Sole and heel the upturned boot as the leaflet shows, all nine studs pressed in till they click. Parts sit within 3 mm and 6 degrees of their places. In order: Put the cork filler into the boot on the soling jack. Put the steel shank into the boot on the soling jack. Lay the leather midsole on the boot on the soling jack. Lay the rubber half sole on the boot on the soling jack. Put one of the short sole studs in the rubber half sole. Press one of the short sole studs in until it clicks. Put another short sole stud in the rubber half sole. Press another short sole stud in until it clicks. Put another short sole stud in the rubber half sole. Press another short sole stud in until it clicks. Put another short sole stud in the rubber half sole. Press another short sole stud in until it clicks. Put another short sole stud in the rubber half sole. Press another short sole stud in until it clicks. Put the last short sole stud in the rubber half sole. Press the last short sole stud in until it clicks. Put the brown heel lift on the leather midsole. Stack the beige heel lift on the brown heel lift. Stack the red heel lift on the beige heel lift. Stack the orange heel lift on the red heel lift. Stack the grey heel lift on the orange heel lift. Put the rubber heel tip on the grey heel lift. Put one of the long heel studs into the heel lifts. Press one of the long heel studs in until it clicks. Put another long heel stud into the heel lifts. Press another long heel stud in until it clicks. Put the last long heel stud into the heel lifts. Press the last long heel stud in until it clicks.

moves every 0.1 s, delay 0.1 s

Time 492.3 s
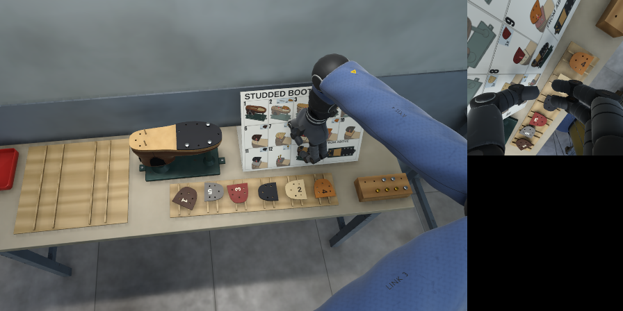C563 R563739381499600500549500413019t500479659i515520660m485520660e605617288

R554509486500512499500e514512476
R555509486500511499500e512511478
R554509485500511499500e511511479
R554509485501512499500e510510479
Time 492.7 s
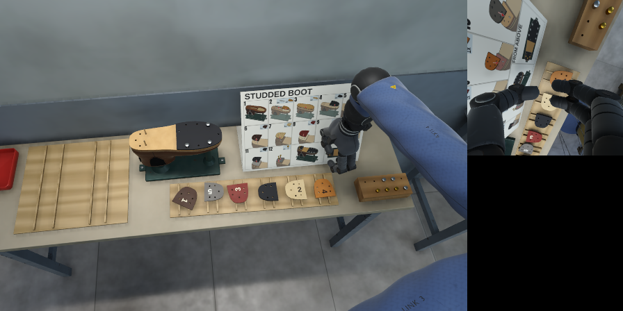C563 R587744375499600500534500406019t500479659i515520660m485520660e611622276

R554509486501512499500
R554509486500511499500
R553509486500511499500
R554509485500512499500
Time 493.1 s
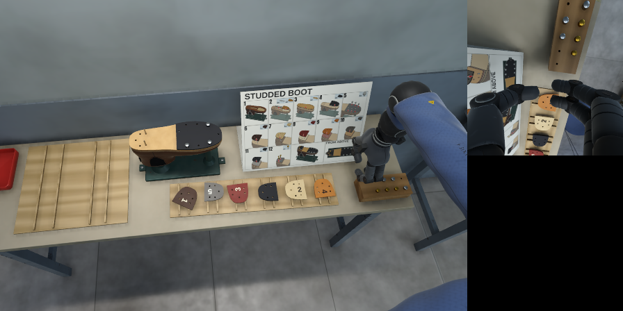C563 R610748370499600500518500402019t500479659i515520660m485520660e616626267

R555509485500512499500
R555508486501511499500
R554509485501511499500
R552510485500511499500
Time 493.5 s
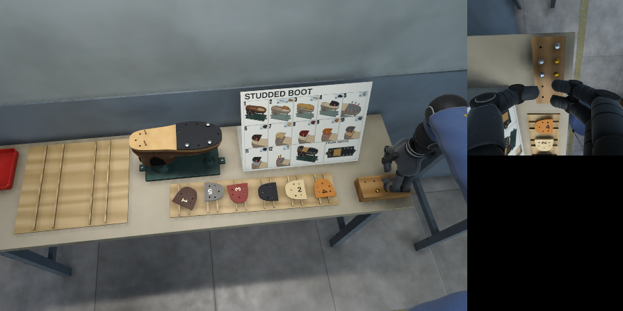C563 R634753365499600500501500400019t500479659i515520660m485520660e618630262

R545513487500510499500
R535516491500507498500
R520516494500504498500
R507512497
